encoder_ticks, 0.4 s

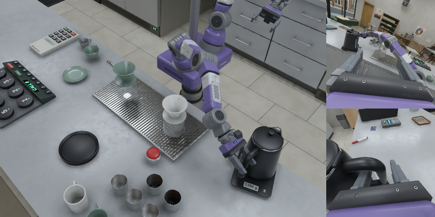R joints 14 56 -51 45 86 41 99, 707 -535 130, 86 -7 -50, -4 -100 8, 52. L joints 10 -5 0 125 69 79 70, 342 69 324, 15 -99 -7, -97 -16 20, 94. Torso joints 208. Camera 924 -1215 1163, -47 48 -74, 71 70 0
2208,2690,1472,2560,3027,2515,3177,52,2164,1992,2052,3473,2833,2942,2844,94,208

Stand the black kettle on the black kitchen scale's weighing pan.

2165,2605,1482,2699,3038,2510,3088,52,2164,1991,2052,3473,2833,2943,2844,94,208
